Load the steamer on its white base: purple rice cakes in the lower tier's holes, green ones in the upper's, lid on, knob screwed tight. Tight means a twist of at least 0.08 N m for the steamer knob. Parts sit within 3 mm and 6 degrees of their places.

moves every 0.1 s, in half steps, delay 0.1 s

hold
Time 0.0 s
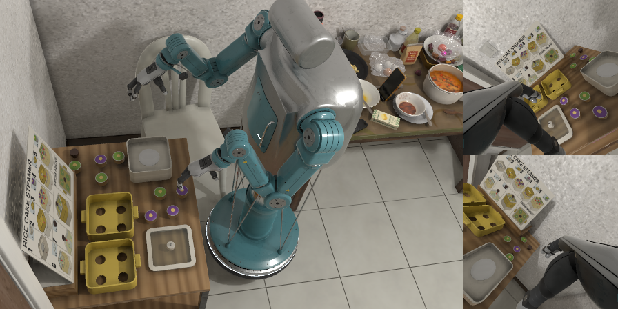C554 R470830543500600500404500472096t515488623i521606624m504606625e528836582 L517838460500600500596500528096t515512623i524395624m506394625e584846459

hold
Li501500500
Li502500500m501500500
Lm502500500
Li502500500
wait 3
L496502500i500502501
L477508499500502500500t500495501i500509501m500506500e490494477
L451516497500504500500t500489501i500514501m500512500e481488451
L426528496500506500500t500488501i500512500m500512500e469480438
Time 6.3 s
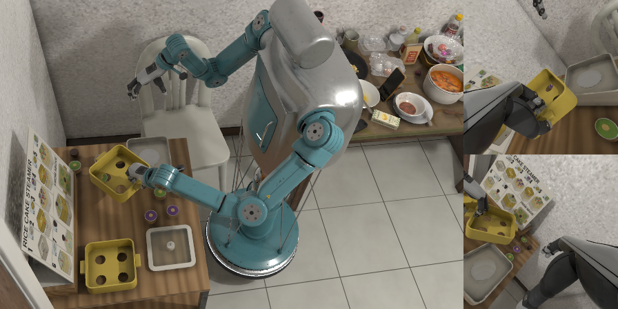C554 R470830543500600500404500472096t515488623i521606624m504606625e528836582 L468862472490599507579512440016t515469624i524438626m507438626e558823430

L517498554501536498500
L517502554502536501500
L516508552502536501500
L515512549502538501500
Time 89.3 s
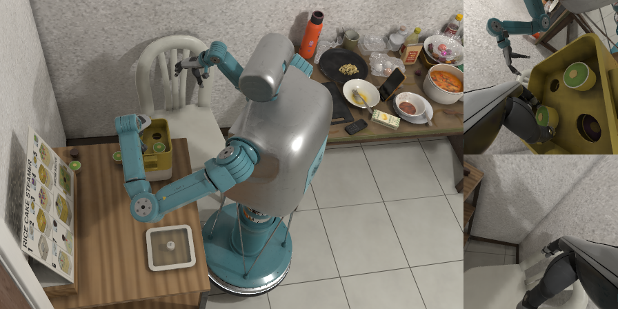C554 R505872604500600500412500547096t515488623i521606624m504606625e578873594 L460866525472595514450498414024t515481624i515429626m506456563e480841435

hold
Lt501494499i501506499
L500500500500498500500t501500500i500501500
Lt500501500i500499500
L500500500500502500500t500501500i500498500
Lt500502500i500498500
L500494500t500503500i500497500
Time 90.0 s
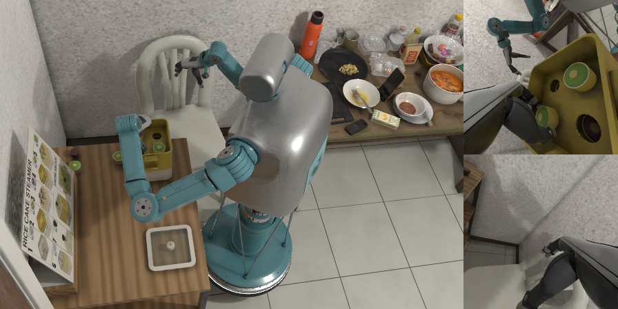C554 R505872604500600500412500547096t515488623i521606624m504606625e578873594 L460866525472595514450498413026t515483624i515427626m506456563e480841435

L500474500t500508500i500491500m500501504
L499452498499498498500t500508500i500489500m500501507
L492440490496490491500t500506500i500492500m500501507
L482436482491482482500m500500506
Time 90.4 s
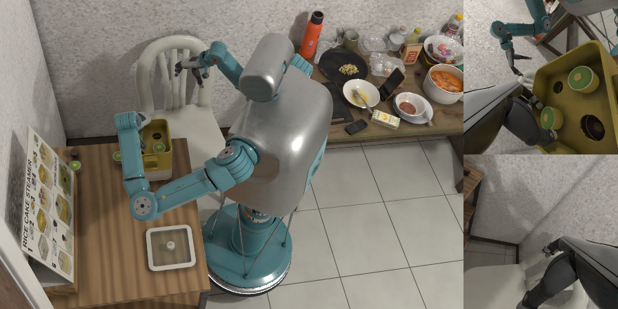C554 R505872604500600500412500547096t515488623i521606624m504606625e578873594 L460859525473596513451498413038t515490625i515417626m506457568e477837436

L464442476488478477500m500500505
L450454477488478475500
L436478485489478474500
L431504494492476475500
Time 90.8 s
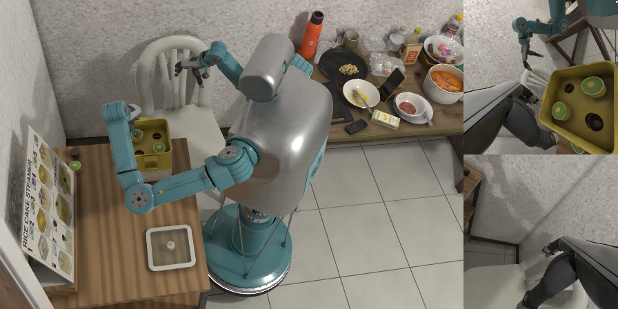C554 R505872604500600500412500547096t515488623i521606624m504606625e578873594 L452848519489599503465499406041t515492625i515416626m506457574e473830441

L435530500492476475500t500499500
L443548504492476475500
L459564506494476474500
L474572506495476476500
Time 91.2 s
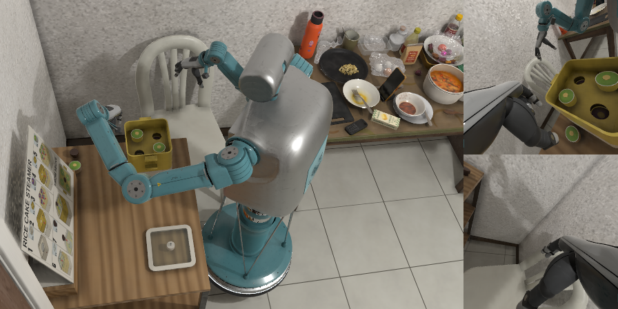C554 R505872604500600500412500547096t515488623i521606624m504606625e578873594 L440855519510599497481499402040t515491624i515416626m506457574e472831449

L491576504496478476500
L503578503497478477500
L512584502500484483500e515534494
L513586499500490489500e516534491
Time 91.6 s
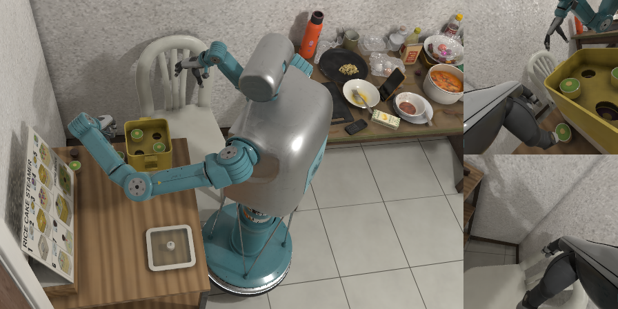C554 R505872604500600500412500547096t515488623i521606624m504606625e578873594 L439869520526596497496498400040t515491624i515416626m506457574e474836451

L508576499e514528497
L503556501500498500500
L501532502
L500516500
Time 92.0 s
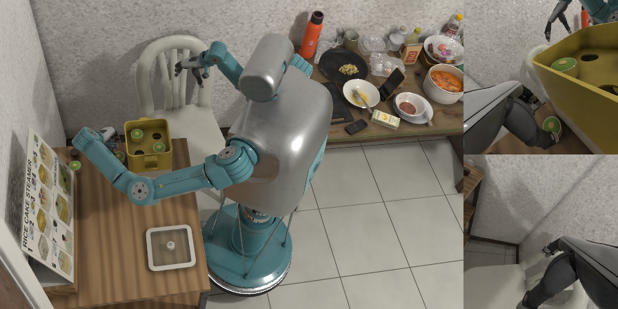C554 R505872604500600500412500547096t515488623i521606624m504606625e578874594 L441885520531595499500498400040t515491625i515416626m506457574e476842450

L500506500
hold
hold
hold
hold
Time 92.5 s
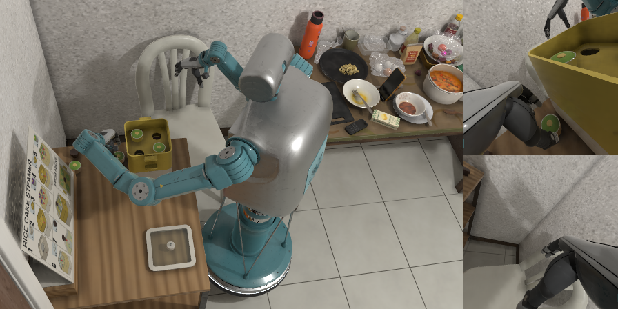C554 R505872604500600500412500547096t515488623i521606624m504606625e578874594 L441887520531595498500498400040t515491625i515416626m506457574e477842451

L500522500t500496500i500504500
L500542500
L500544500t500496500
L500534500t500496500i500505500
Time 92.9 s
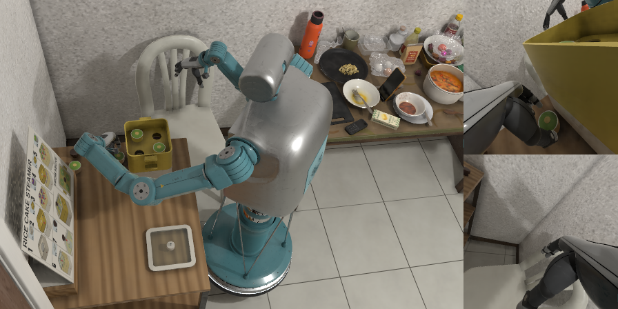C554 R505872604500600500412500547096t515488623i521606624m504606625e578874594 L441894520531595498500498400035t515488625i515419626m506457574e478844452

L500522500i500505500
L500512500t500497500i500505500
Lt500496500i500506500
L500502500t500496500i500506500
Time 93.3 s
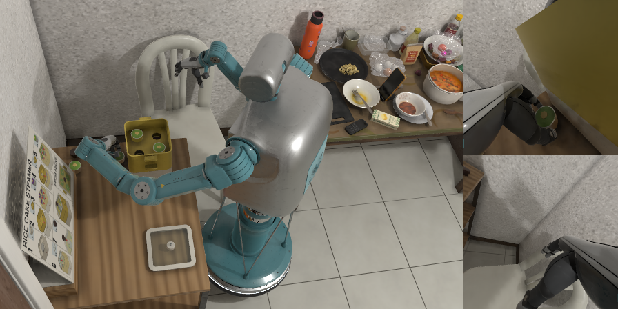C554 R505872604500600500412500547096t515488623i521606624m504606625e578874594 L441897520531595498500498400029t515485625i515424626m506457574e478845453

Lt500496500i500507500
Lt500500499i500502500
Lt500496499i501506498m500500499
Lt500491499i501510498m500500497
Lt501487498i502512497
